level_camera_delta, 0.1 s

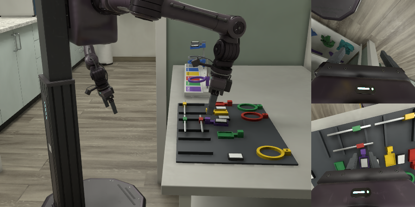R 182 425 1156, -20 98 4, 18 0 98, 35. L -250 667 1845, 26 96 14, -48 0 88, 110. Base. Camera 1305, 0 33 94, 100 1 0

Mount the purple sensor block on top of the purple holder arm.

R495496501501500505500 L500499500500500500500 B500500500
